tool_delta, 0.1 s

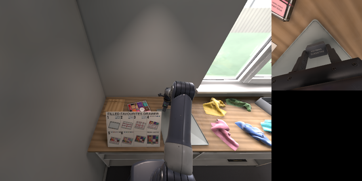R 295 730 591, 3 100 1, 47 -2 88, 53. Base. Camera 825, 0 64 77, 100 0 0

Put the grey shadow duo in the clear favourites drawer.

R549470498500500525490 B500500500
